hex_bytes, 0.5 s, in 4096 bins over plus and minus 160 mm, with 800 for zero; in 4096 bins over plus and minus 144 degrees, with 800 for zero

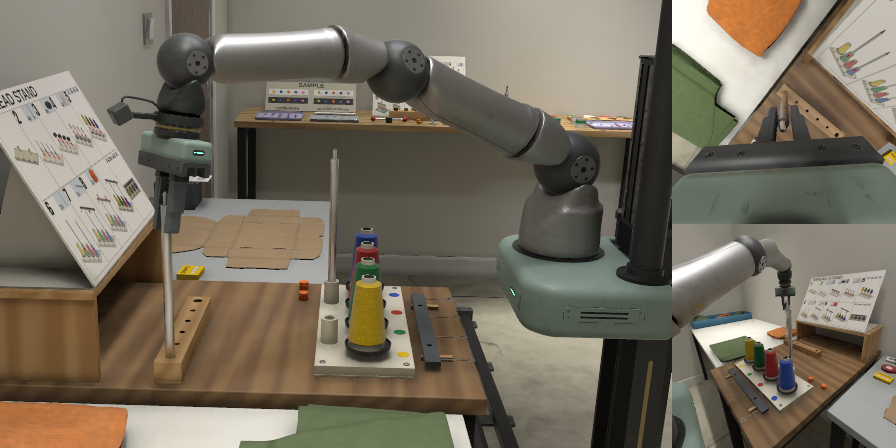R -229 315 1124, -12 99 -12, -69 1 73, 19. Camera 1353, 1 27 96, 100 -2 0

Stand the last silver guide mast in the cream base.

8237FF739800800800EF1
